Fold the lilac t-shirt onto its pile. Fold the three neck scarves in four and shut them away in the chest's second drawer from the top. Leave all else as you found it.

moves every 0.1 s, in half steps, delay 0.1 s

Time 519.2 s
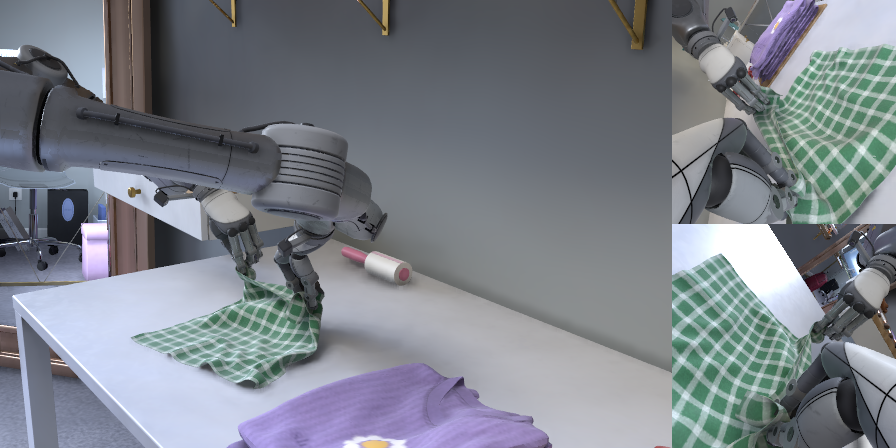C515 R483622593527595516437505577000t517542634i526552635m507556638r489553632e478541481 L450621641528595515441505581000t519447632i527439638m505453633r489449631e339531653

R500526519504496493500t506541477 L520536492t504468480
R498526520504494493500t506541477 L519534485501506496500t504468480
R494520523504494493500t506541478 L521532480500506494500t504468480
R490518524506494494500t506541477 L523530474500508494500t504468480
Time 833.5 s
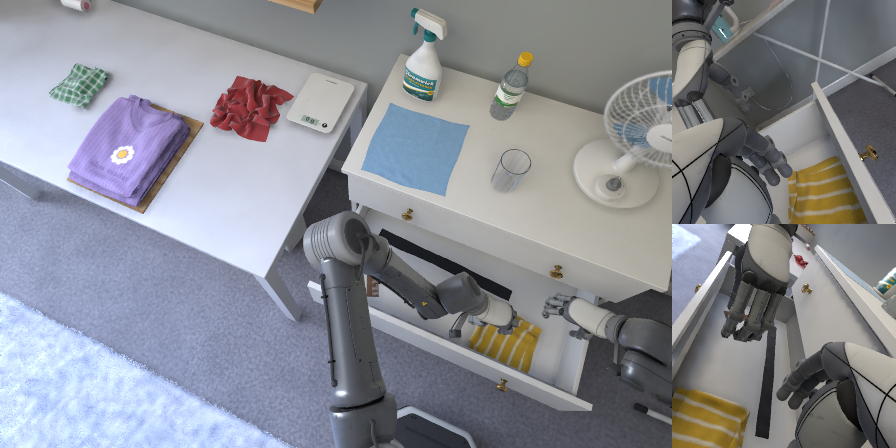C566 R628784306498600502433497575060t512512634i525589635m507589635r489590632e696715216 L583789307504600500401504516059t512486634i525412636m507412635r489411632e484688322

R485466486500528500500e503500492 L453452531500468500500
R484464488500528500500e503504492 L456454531500468500500
R485466489500528500500e500508497 L467466526500470500500
R485470489500528500500e499506501 L479480521500468500500
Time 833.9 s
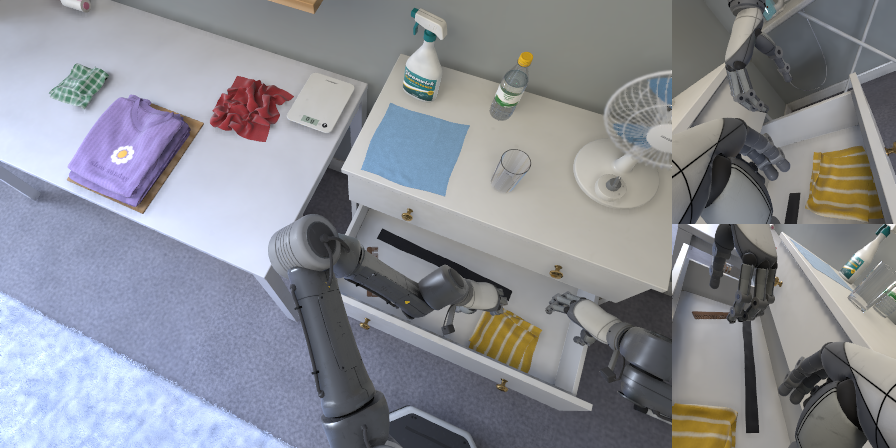C566 R627776303498600503452496588071t511507634i525595635m507595635r489596631e697716214 L574778314504600501400504492071t512492634i525405636m507406635r489405632e469681316

R483478496500528500500e495508510 L486486518500468500500
R481486506501530499500 L486486520500468500500
R478490509501530499500 L485486519500468500500
R480490507500528500500 L485486519500466500500
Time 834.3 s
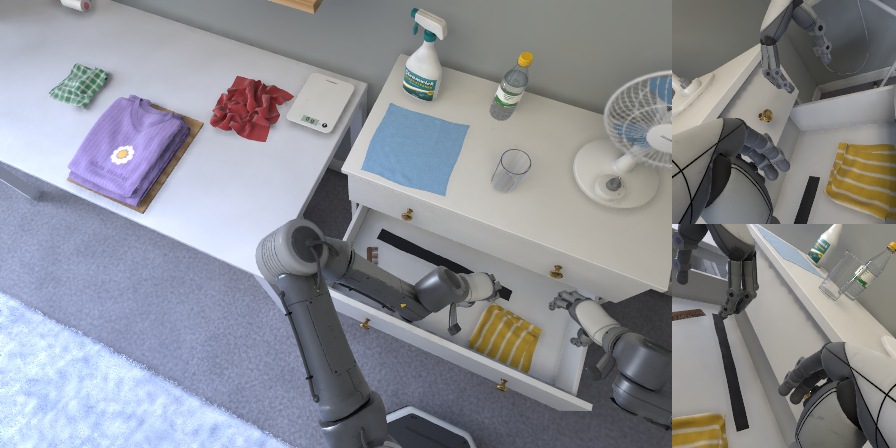C566 R624771304499600504473495596071t511507634i525595635m507595635r489596631e696718216 L571774319504600501406504467071t511492634i525405636m507405635r489405632e464680314

R480488507499528499500 L486486518501468499500
R480488507500528497500 L486486518501468499500
R480488507501528499500 L486486518500468500500
R481488509500528500500 L486484518501468501500
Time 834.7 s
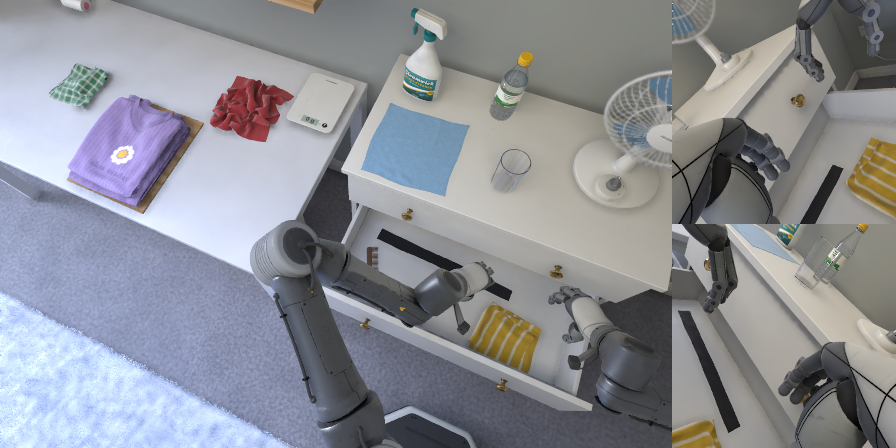C566 R621768306500600505495495600071t511507634i525595635m507595635r489596631e692721224 L569770324505600502417505444071t511492634i525405636m507405635r489405632e461680313

R480488507499528499500 L486484518503468500500
R480488507500530497500 L485484519501466499500e552484516
R478488509501530499500 L485486519500466500500e553484517
R481488509500528500500 L486486518501470501500e554488519
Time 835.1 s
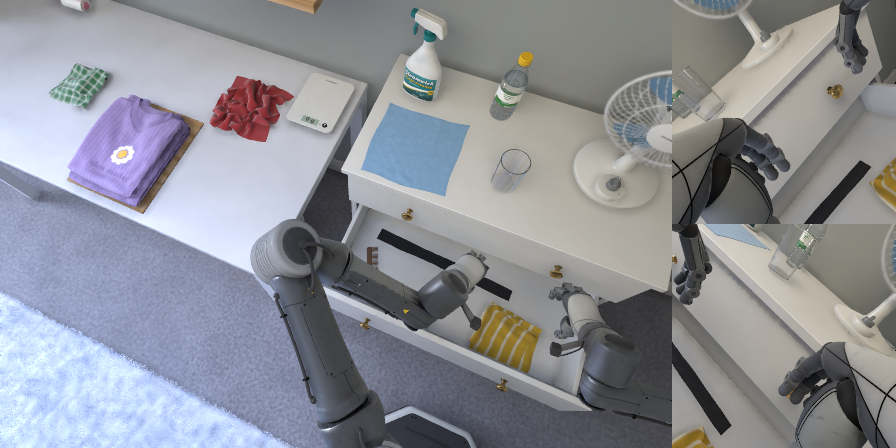C566 R618765308501600505518495598071t511507634i525595635m507595635r489596631e687722233 L566766328504600504434506425071t511492634i525405636m507405635r489405632e462678313

R484490506499522499500 L488490513501476501500
R486494505500516497500 L491492511500482500500
R489498499 L493498504500490500500
R493498498500502500500
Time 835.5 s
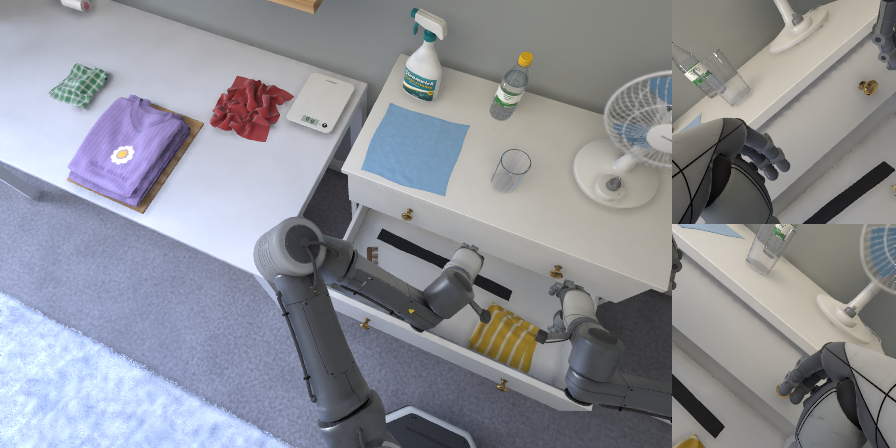C566 R616763310502600505533494594071t511507634i525595635m507595635r489596631e682723240 L565763332504600504448505415071t511492634i525405636m507405635r489405632e464675313

L497502497
hold
hold
hold
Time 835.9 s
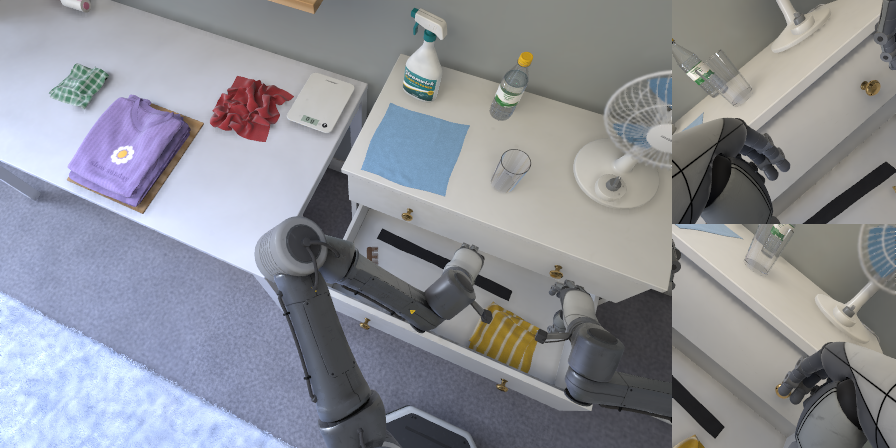C566 R616762310502600505533494594071t511507634i525595635m507595635r489596631e681723240 L565763331503600504448506415071t511492634i525405636m507405635r489405632e464675313

R492502500 L493504501
R490502501
R492502500 L493504501
hold
hold
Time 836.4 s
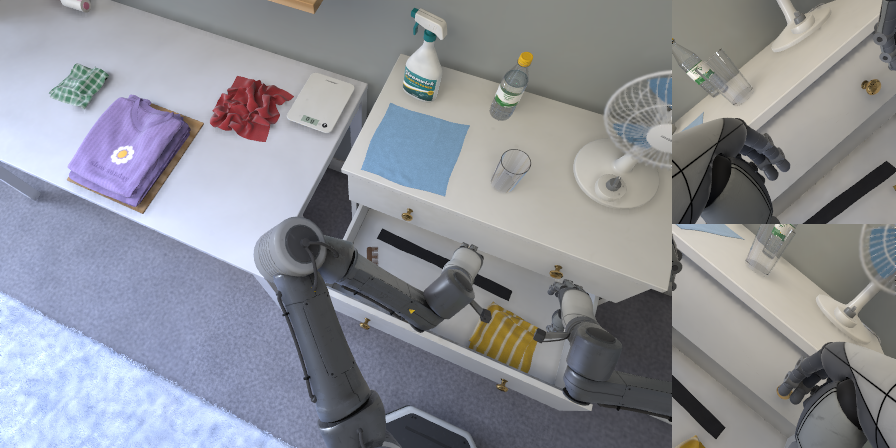C566 R615763310502600505533494594071t511507634i525595635m507595635r489596631e681723241 L564763332503600504448505415071t511492634i525405636m507405635r489405632e464675313

hold
B500502500
B500506500
B500511499
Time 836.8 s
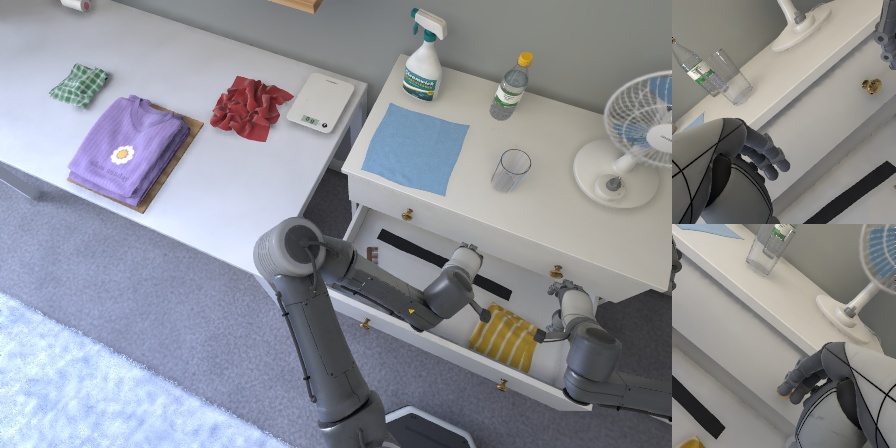C566 R615763310501600506533494594071t511507634i525595635m507595635r489596631e681723241 L564763332503600505448505415071t511492634i525405636m507405635r489405632e463675313

B500516499
B501521499
B501526499
L496504501 B501531499
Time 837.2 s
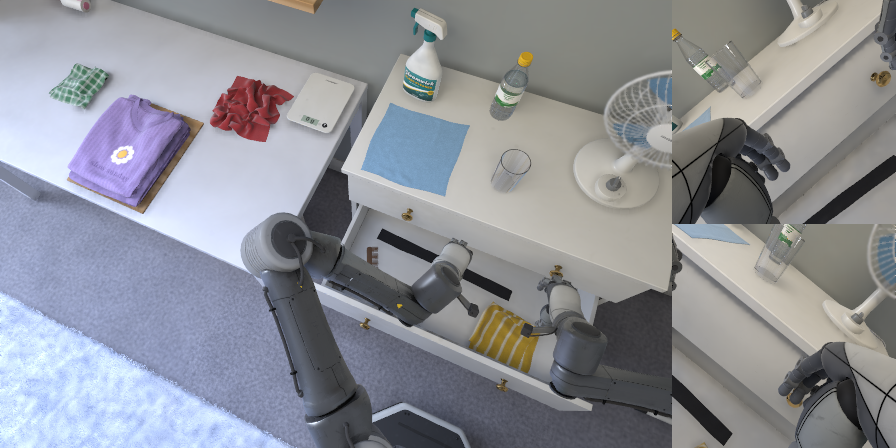C566 R608763313502600506533494594071t511507634i525595635m507595635r489596631e674723244 L557763335503600504448505415071t511492634i525405636m507405635r489405632e457676316

B502536499
B502540499
B502544499
B503548500
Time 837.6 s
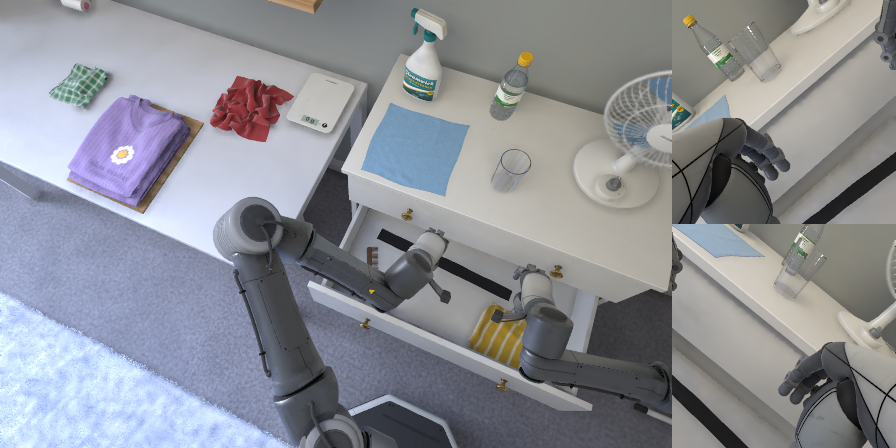C566 R593763321502600505533494594071t511507634i525595635m507595635r489596631e661723251 L543763343503600504448505415071t511492634i525405636m507405635r489405632e444676323

B503552500
B503555499
B503559499
B503562499
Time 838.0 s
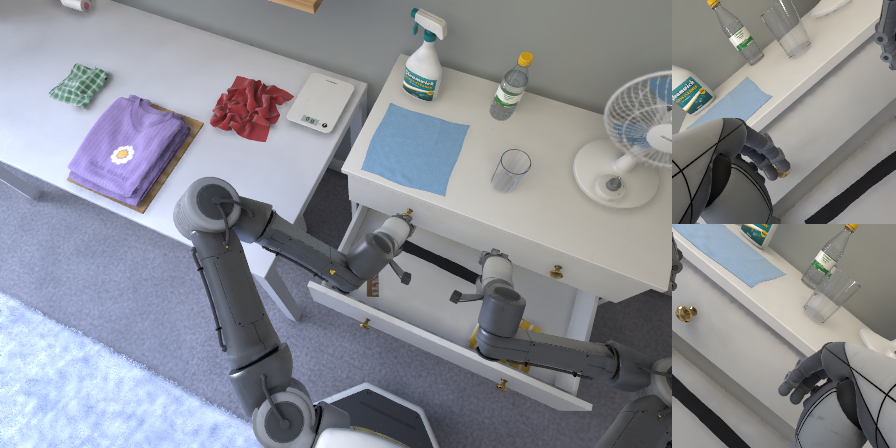C566 R570763333502600505533495594071t511507634i525595635m507595635r489596631e635723263 L519763355503600504448505415071t511493634i525405636m507405635r489405632e418676336

B504566498
B505568499
B504568500
B503568500
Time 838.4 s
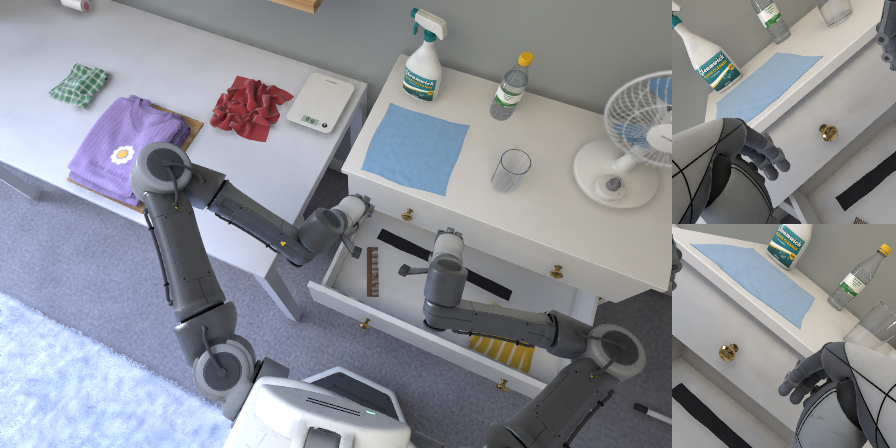C566 R547763345502600506534494594071t511507634i525595635m507595635r489596631e618723270 L496763367504600504447506415071t511493634i525405636m507405635r489405632e400675347

B503570500
B504572499
B504573499
B504573499
